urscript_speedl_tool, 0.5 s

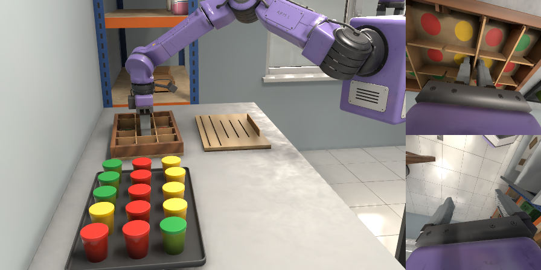R 709 124 1521, 0 100 0, -85 0 -53, 94. L -176 391 1092, 0 100 0, 17 0 -98, 20. Base. Camera 425, 0 35 94, 100 1 0

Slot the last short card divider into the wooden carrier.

speedl(in_tool([0.000, 0.000, 0.000, 0.00, 0.00, 0.00]), a=5) # right
rq_move(0) # right
speedl(in_tool([0.019, -0.003, -0.110, 0.00, 0.02, 0.10]), a=5) # left
rq_move(201) # left
set_base([0.000, 0.000, 0.000])
